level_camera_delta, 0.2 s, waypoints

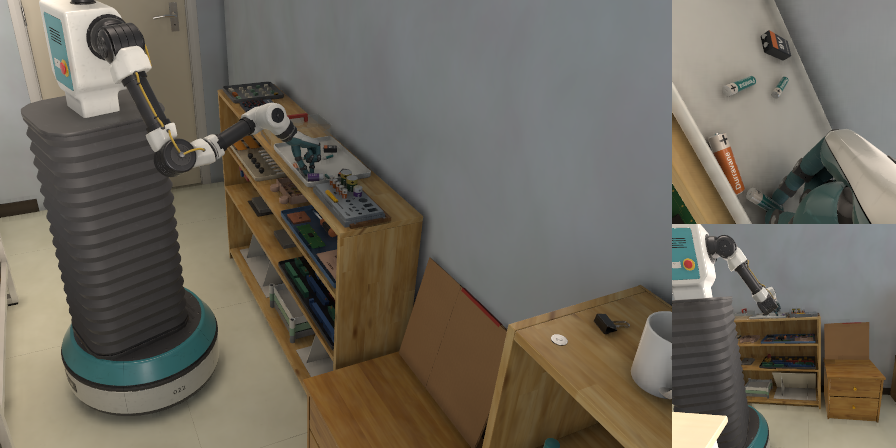R -62 834 1767, 22 94 -25, 75 0 66, 0, tips 15 37 125, 16 56 126, 6 44 70, -10 40 62, -21 40 56. Base. Camera 1723, 1 50 86, 100 -3 0

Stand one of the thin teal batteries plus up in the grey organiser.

R511501507500479500500t501506498i501494498m500500499r500500500l500500500
